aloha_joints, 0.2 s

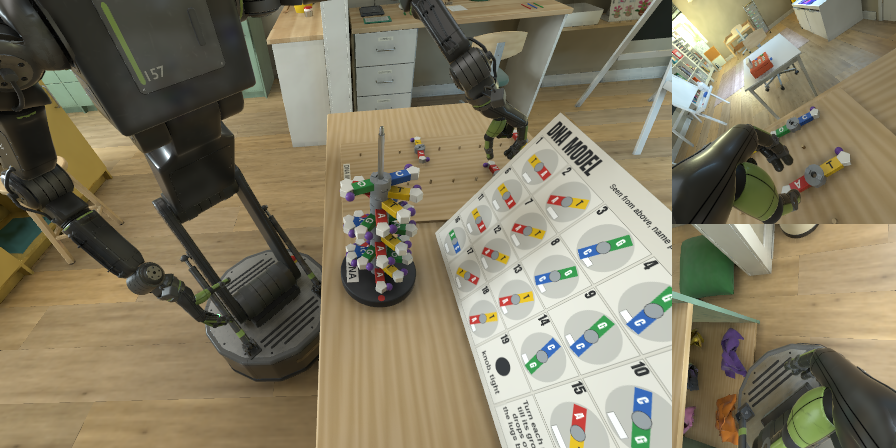R joints -34 17 -16 75 69 -20 38, 121 -143 545, 10 87 -48, 43 -47 -77, 96, tips 15 -12 123, 21 106 124, 4 106 125, -13 107 122, -28 104 102. L joints 88 69 -118 87 45 -49 97, 508 512 866, 7 -5 -100, -65 -76 -1, 29, tips 15 -25 124, 24 -69 125, 6 -69 125, -10 -41 66, -21 -39 60. Torso joints 462. Base. Camera 713 -194 1307, -54 45 -71, 69 71 -8
[1.532, 1.213, -2.062, 1.526, 0.791, -0.857, 1.688, 0.31, 0.015, -0.025, 0.124, 0.024, -0.069, 0.125, 0.006, -0.069, 0.125, -0.010, -0.041, 0.066, -0.021, -0.039, 0.060, -0.596, 0.304, -0.272, 1.307, 1.207, -0.352, 0.669, 1.00, 0.015, -0.012, 0.123, 0.021, 0.106, 0.124, 0.004, 0.106, 0.125, -0.013, 0.107, 0.122, -0.028, 0.104, 0.102, 0.462, 0.000, 0.000, 0.000]

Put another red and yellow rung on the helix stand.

[1.500, 1.196, -2.063, 1.501, 0.778, -0.836, 1.712, 0.30, 0.015, -0.025, 0.124, 0.024, -0.069, 0.125, 0.006, -0.069, 0.125, -0.010, -0.041, 0.066, -0.021, -0.039, 0.060, -0.596, 0.303, -0.272, 1.307, 1.205, -0.352, 0.670, 1.00, 0.015, -0.012, 0.123, 0.021, 0.106, 0.124, 0.004, 0.106, 0.125, -0.013, 0.107, 0.122, -0.028, 0.104, 0.102, 0.462, 0.000, 0.000, 0.000]
